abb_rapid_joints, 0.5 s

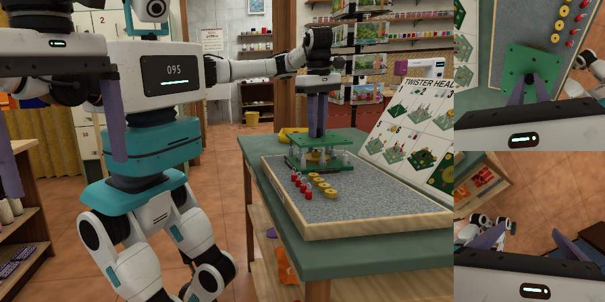R joints -3 108 23 117 -64 99 -147, 331 -386 218, 0 0 -100, 0 -100 0, 128. L joints 90 56 -76 107 -86 103 23, 436 273 133, 0 0 -100, -47 -88 0, 23. Torso joints 275. Base. Camera 707 -564 333, -56 78 -28, 82 57 -6
T_ROB_R: MoveAbsJ [-3.0,108.2,23.4,117.1,-64.4,98.7,-146.6], vmax, fine, tool0;
T_ROB_R: g_MoveTo 128.0;
T_ROB_L: MoveAbsJ [89.7,56.3,-76.3,107.1,-86.0,102.9,22.9], vmax, fine, tool0;
T_ROB_L: g_MoveTo 23.2;
Set_torso [275.4];
Set_base [0.0,0.0,0.0];

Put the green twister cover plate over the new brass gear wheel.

T_ROB_R: MoveAbsJ [-2.8,108.1,23.4,117.1,-64.4,98.8,-146.6], vmax, fine, tool0;
T_ROB_L: MoveAbsJ [87.8,56.8,-77.0,107.8,-87.6,100.9,22.8], vmax, fine, tool0;
T_ROB_L: g_MoveTo 0.2;
